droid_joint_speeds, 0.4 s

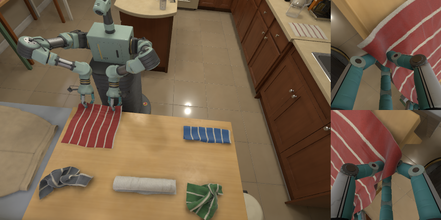R joints 118 21 -124 137 -145 83 98, 451 -95 876, 54 0 -84, -84 -1 -54, 0, tips 0 -11 143, 5 3 141, -5 5 142. L joints 120 18 -126 136 -142 80 102, 449 85 876, 53 0 -85, 85 1 53, 0, tips 0 9 145, 4 -3 144, -6 -4 144. Torso joints 258. Base. Camera 1105 409 1848, -58 1 -82, -8 99 7

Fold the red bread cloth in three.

[0.03, 0.03, 0.04, -0.04, 0.14, -0.05, -0.08, 0.92, 0.000, 0.000, 0.000, -0.003, -0.002, -0.002, 0.000, -0.003, -0.002, 0.03, 0.02, 0.03, -0.03, 0.10, -0.03, -0.07, 0.85, 0.000, 0.000, 0.000, 0.000, 0.000, 0.000, 0.000, 0.000, 0.000, 0.000, 0.000, 0.000, 0.000]
